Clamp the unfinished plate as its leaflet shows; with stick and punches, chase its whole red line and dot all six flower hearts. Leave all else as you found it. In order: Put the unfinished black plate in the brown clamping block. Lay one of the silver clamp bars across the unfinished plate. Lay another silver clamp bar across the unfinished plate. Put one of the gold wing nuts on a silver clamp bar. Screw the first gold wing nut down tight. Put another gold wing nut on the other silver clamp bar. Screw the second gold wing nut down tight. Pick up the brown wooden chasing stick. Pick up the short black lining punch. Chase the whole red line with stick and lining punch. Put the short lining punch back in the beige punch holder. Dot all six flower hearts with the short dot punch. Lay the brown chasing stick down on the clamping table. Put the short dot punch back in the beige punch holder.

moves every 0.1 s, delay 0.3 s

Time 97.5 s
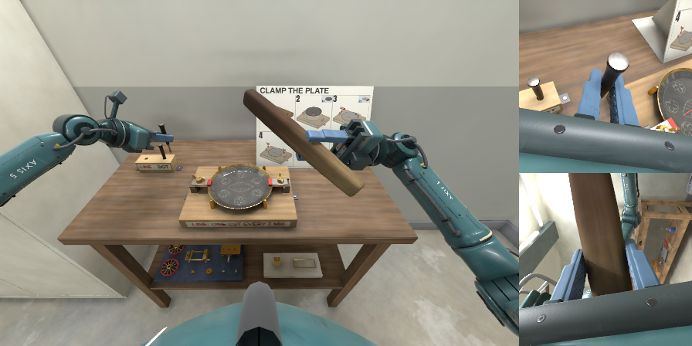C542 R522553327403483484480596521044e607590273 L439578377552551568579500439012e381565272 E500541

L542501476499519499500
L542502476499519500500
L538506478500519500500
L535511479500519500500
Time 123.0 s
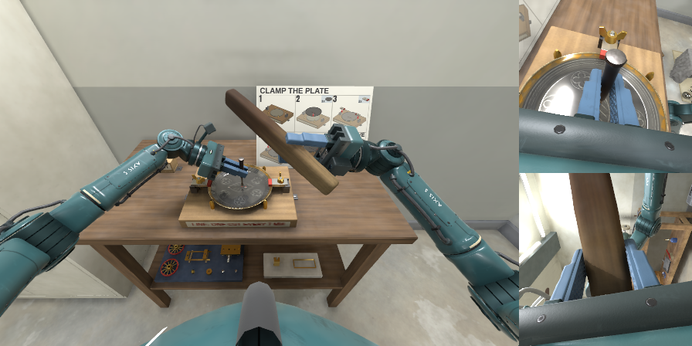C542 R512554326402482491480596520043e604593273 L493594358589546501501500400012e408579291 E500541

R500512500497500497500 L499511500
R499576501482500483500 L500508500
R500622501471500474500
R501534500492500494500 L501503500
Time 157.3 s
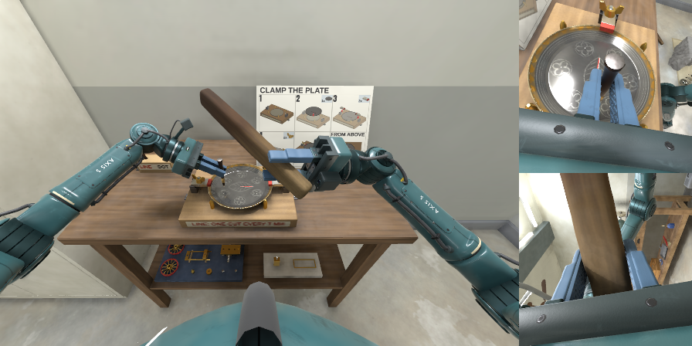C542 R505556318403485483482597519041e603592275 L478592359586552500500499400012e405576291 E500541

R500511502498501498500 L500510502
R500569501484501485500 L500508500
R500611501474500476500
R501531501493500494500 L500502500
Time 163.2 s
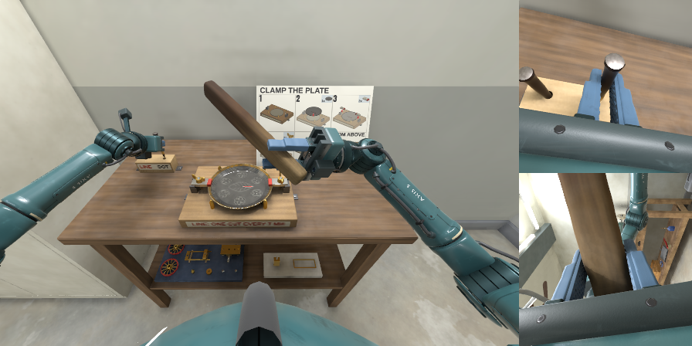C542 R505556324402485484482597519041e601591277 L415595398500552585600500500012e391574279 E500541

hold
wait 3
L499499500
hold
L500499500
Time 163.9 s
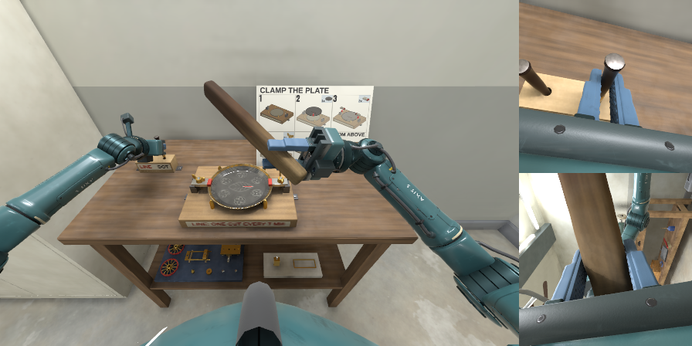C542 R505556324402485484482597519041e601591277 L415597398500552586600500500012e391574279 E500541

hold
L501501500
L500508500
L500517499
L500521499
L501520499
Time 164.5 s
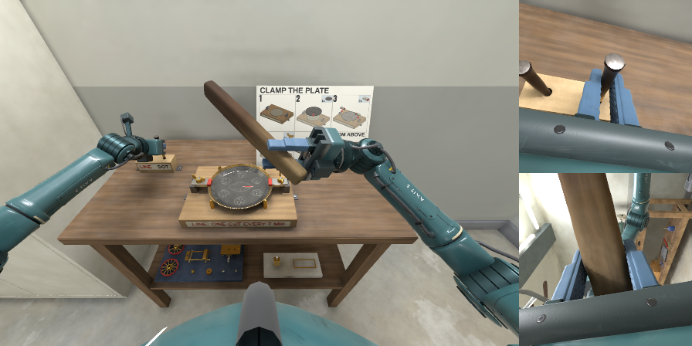C542 R505556324402485484482597519041e601591277 L414597398500552586600500500012e391575279 E500541

L500512499
hold
hold
hold
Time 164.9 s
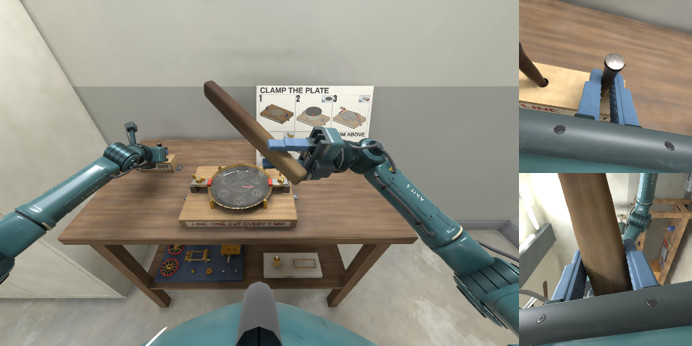C542 R505556324402485484482597519041e601591277 L414604398500551586600500500012e392578278 E500541

L500500500500500500500
hold
hold
hold
L500500500500500500522
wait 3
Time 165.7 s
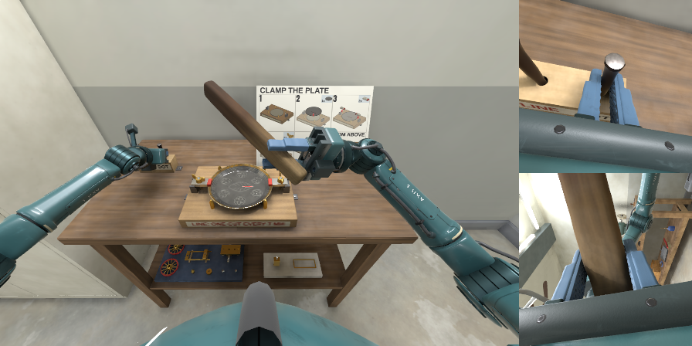C542 R505556324402485484482597519041e601591277 L414604398500551586600500500012e392578278 E500541

hold
hold
L500501495499500500500
L500502482
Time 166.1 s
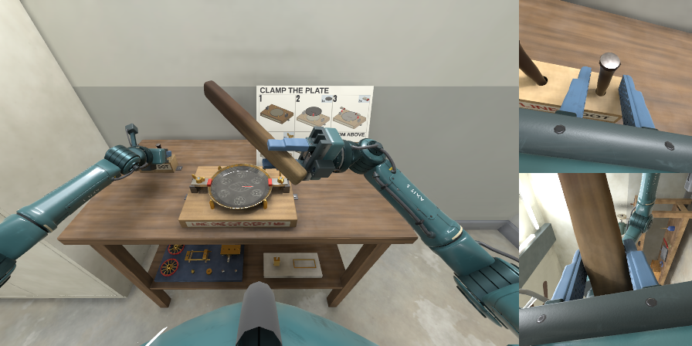C542 R505556324402485484482597519041e601591277 L414604398500551586600500500034e392578278 E500541

L501500468499501500500
L504494457500504500500
L506488452500507499500
L508484451500510499500
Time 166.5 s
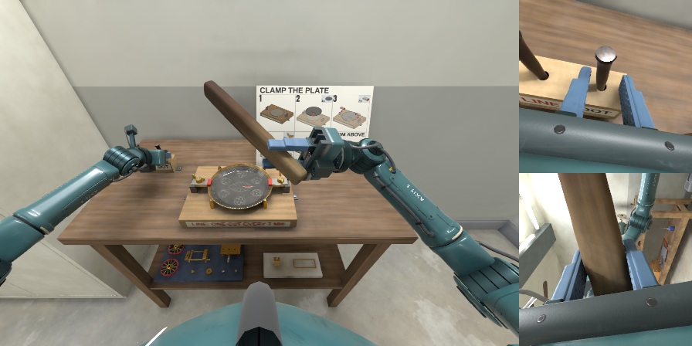C542 R505556324402485484482597519041e601591277 L414605393500552585600500500034e388578272 E500541

L509481451501512499500
L510480451501513500500e473460462
L510480451500513500500
L510479450500513500500
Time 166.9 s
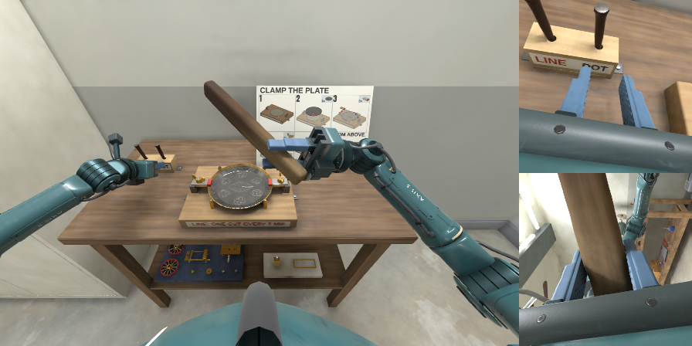C542 R505556324402485484482597519041e601591277 L417600373510552585599499489034e376570256 E500541

L510481452500513499500
L508483458500511499500
L506488468500508499500
L504494483
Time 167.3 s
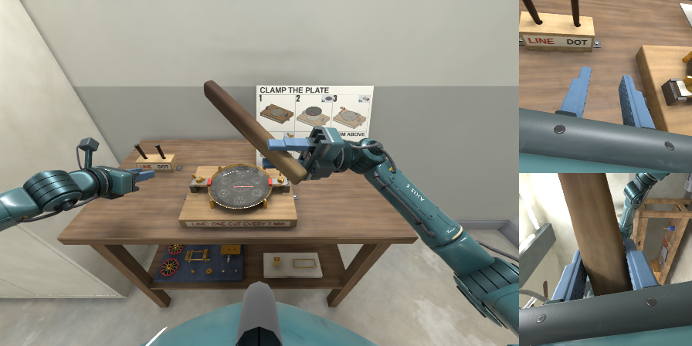C542 R505556324402485484482597519041e601591277 L421592353524551583596500472034e369550242 E500541

L502498495500502500500
hold
hold
hold
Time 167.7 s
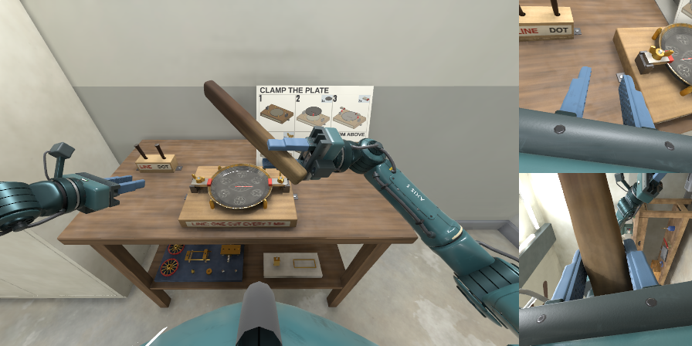C542 R505556324402485484482597519041e601591277 L423588342532551580593499463034e368540236 E500541

B501501501
B505505506
B512512514
B519520523
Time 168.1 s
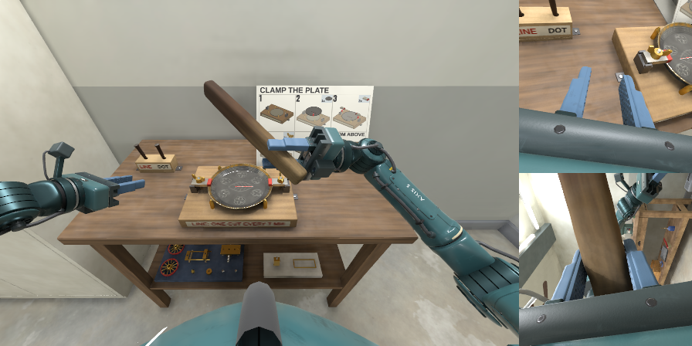C542 R505556324402485484482597519041e601591277 L423588342533551580593500462034e368540236 E500541

B525527530
B529532535
B532535538
B532536539
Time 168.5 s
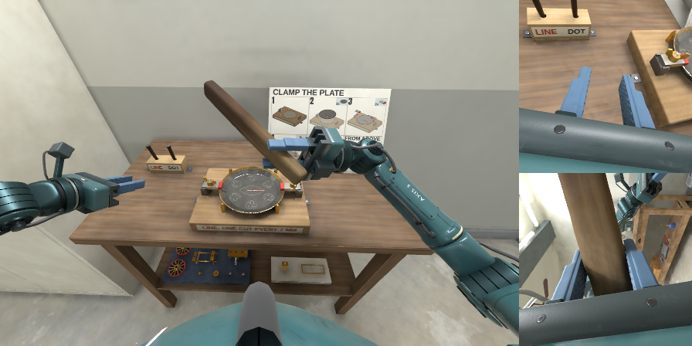C542 R505556324402485484482597519041e601591277 L423588342532551580593500463034e368540236 E500541

B532536539
B530533537
B526529533
B521523527
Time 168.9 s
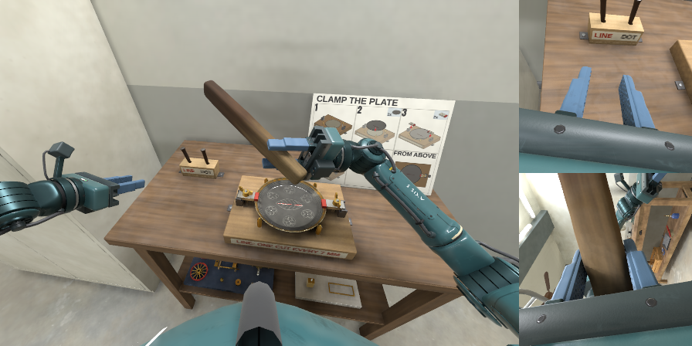C542 R505556324402485483482597519041e601591277 L423588342533551580593500462034e368540236 E500541

B515516519
B509509510
hold
hold
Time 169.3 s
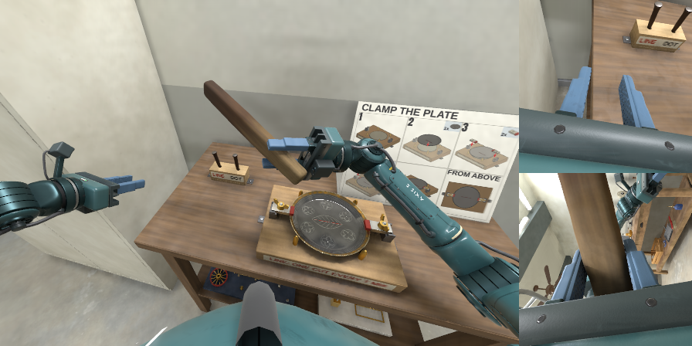C542 R505556324402485483482597519041e602591277 L423588342533551580593499462034e368540236 E500541

hold
hold
hold
hold
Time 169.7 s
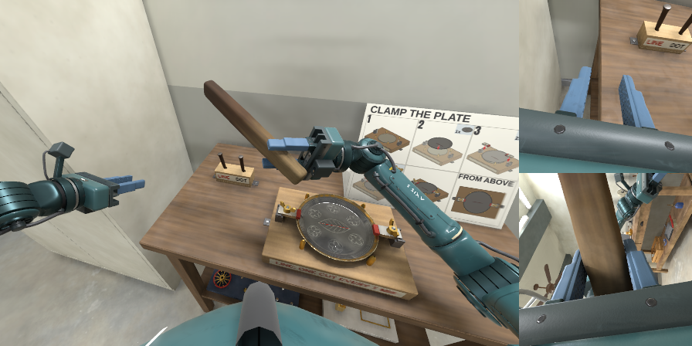C542 R505556324402485484482597519041e601591277 L423588342533551580593500462034e368540236 E500541

R506510511506500494500
R512521522512500487500
R517528532517500482500
R519532535519500479500
R520533537520500478500
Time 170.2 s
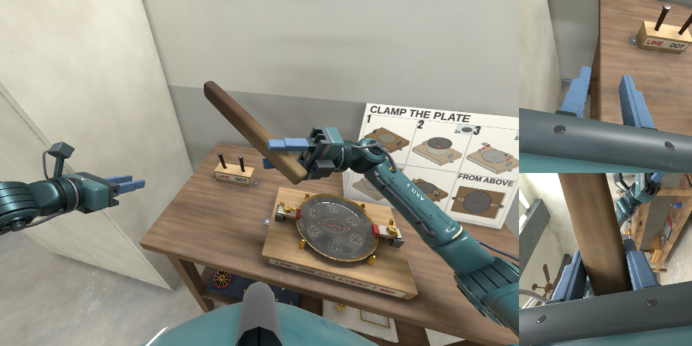C542 R506559327402492483488596524041e602588280 L423588342533551580593500462034e368540236 E500541

R521534538520500478500
R522533539520500478500
R522533539521500478500
R522532539521500478500
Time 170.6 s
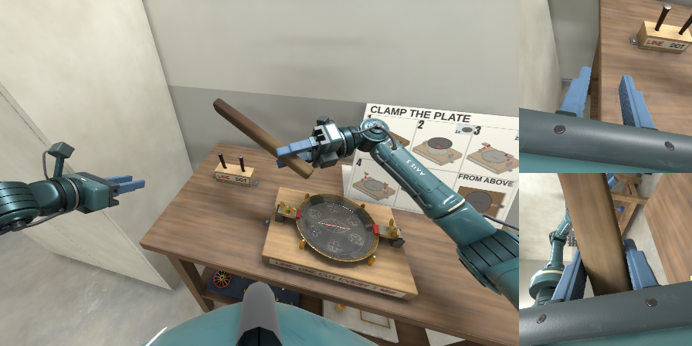C542 R514572341405526484516586548041e602579288 L423588342533551580593500462034e368540236 E500541

R522532539520500478500
R523532540520500478500
R524532541520500479500
R524531541520500479500
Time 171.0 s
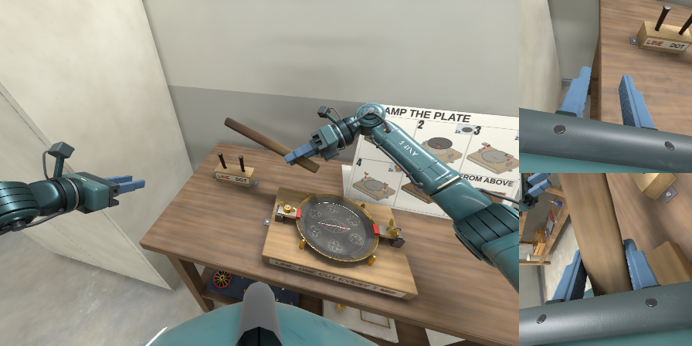C542 R523587357419559496540559570041e599571294 L423588342533551580593500462034e368540236 E500541

R523530539520500479500
R519531534518500482500
R514532526514500486500
R508533515508500492500
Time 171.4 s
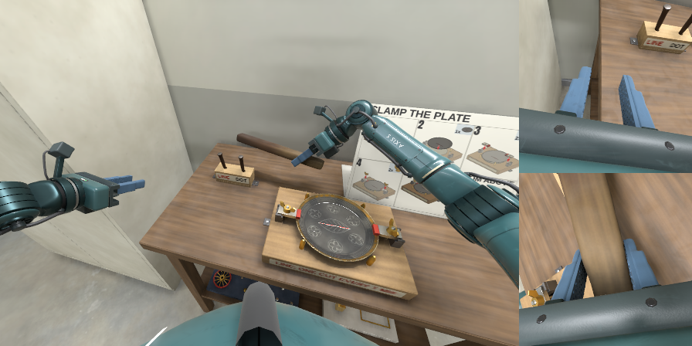C542 R533600374442580515552523582041e595567298 L423588342533551580593500462034e368540236 E500541

R502530505
R499524500
R500517499
R500513500
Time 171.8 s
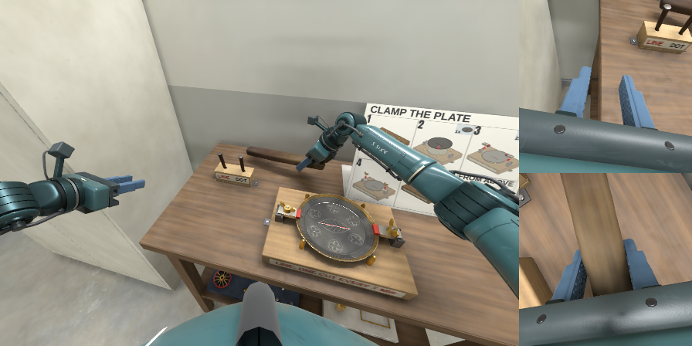C542 R538613384456586528554500584042e592569298 L423588342533551580593500462034e368540236 E500541

R500512500
hold
R499502500500501499500
hold
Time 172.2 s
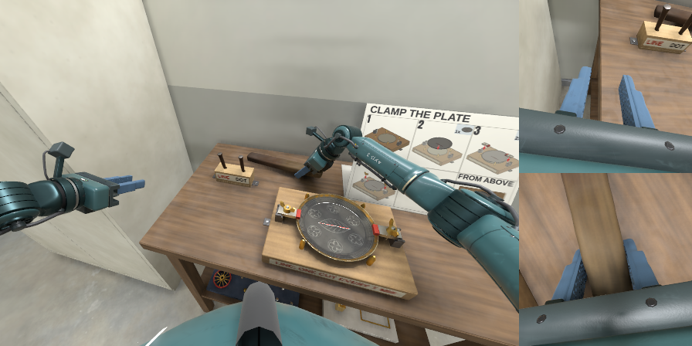C542 R538621384455585528554500584041e591572298 L423588342533551580593500462034e368540236 E500541

hold
hold
hold
hold
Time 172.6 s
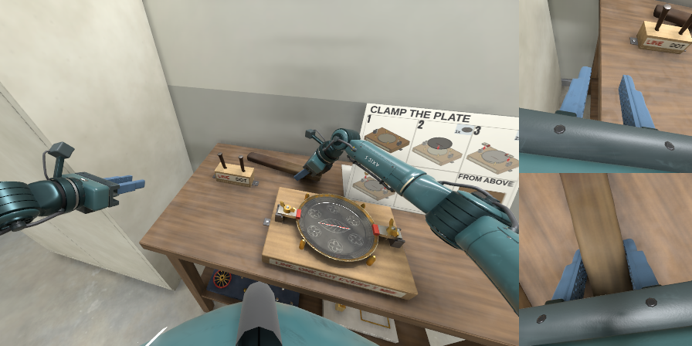C542 R538622384456585529555500584041e591572298 L423588342533551580593500462034e368540236 E500541

R501499500
hold
hold
R500500500500500500523
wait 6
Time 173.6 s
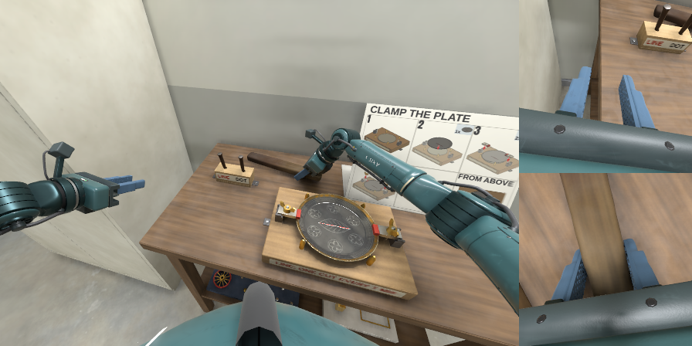C542 R538622384456585529555500584051e591572298 L423588342533551580593500462034e368540236 E500541

hold
R500494500
R500482499
R500469497
R499460494
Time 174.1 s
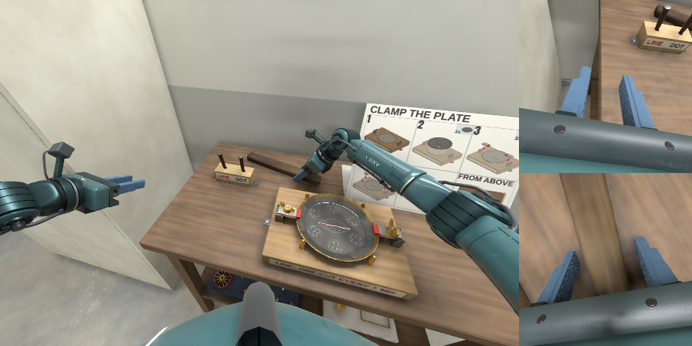C542 R538622384456585529555500584064e591572298 L423588342533551580593500462034e368540236 E500541

R497456489
R495456483
R495461480
R495468482
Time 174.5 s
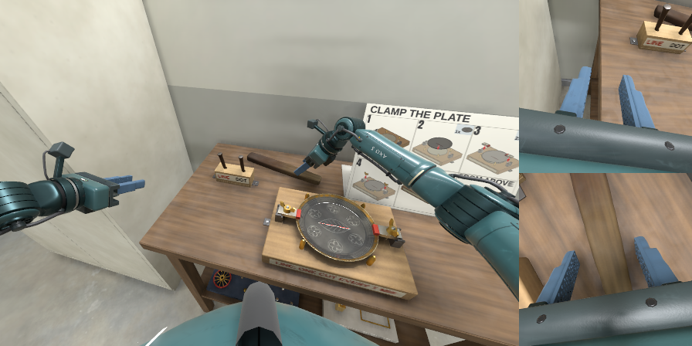C542 R538608382456585529555500584064e596566298 L423588342533551580593500462034e368540236 E500541

R496478488
hold
R500498499
hold
